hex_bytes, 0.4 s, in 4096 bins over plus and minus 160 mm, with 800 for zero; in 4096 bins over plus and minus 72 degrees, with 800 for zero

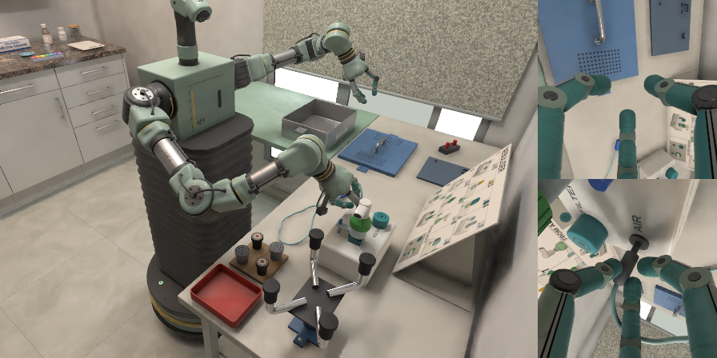R 263 572 734, 68 71 17, -36 12 93, 14, tips 0 -15 148, 17 10 147, -5 9 144. L 376 443 1200, 56 82 -10, 82 -57 -8, 37, tips 0 27 146, 23 -13 146, -23 -13 147. Base. Camera 705, 2 57 82, 100 -4 0

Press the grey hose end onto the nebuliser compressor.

84B80C84C7FC7F6806FFF8008008008008008008008008008027FE7FB800800800BC5800800800800800800800800800800800800
